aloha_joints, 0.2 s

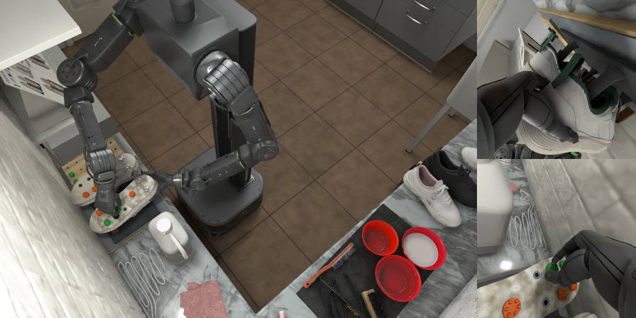R joints 70 2 -98 75 52 -51 47, 504 140 203, -10 -3 -99, 76 64 -10, 8, tips 13 24 105, 13 52 106, 6 37 55, -8 35 49, -18 34 45. L joints -20 20 -26 89 -10 31 -76, 394 97 126, 100 0 6, 0 100 1, 68, tips 13 7 104, 17 -71 106, 4 -76 106, -11 -77 103, -22 -75 91. Torso joints 862. Base. Camera 463 710 1271, -32 -37 -87, -76 65 0
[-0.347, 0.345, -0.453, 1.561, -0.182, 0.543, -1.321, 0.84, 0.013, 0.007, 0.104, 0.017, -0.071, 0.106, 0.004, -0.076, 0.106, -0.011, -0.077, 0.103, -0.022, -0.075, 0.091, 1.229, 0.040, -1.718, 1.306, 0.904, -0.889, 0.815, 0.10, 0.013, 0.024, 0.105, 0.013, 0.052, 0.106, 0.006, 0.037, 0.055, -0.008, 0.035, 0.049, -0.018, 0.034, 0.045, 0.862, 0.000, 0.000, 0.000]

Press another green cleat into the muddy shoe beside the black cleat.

[-0.345, 0.347, -0.454, 1.561, -0.182, 0.542, -1.319, 0.65, 0.010, -0.024, 0.106, 0.017, -0.054, 0.104, 0.004, -0.062, 0.104, -0.011, -0.073, 0.103, -0.022, -0.070, 0.092, 1.193, 0.045, -1.741, 1.330, 0.844, -0.879, 0.848, 0.00, 0.013, 0.031, 0.103, 0.014, 0.045, 0.103, 0.006, 0.037, 0.055, -0.008, 0.035, 0.049, -0.018, 0.034, 0.044, 0.862, 0.000, 0.000, 0.000]
